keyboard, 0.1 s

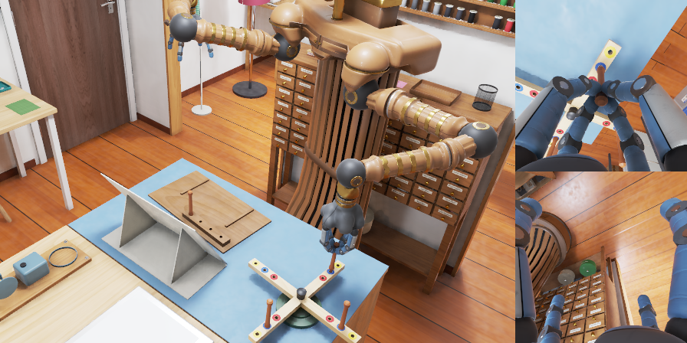R -278 882 2222, -1 100 0, 34 1 94, 195, tips 0 -110 179, 109 0 179, 0 109 179, -109 0 179. L 299 1034 1065, 0 100 0, 85 0 53, 6, tips 0 14 177, 14 1 177, 0 -12 176, -12 0 177. Base. Camera 1204, 3 58 81, 100 -5 0

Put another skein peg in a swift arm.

L> f2 s1 x6
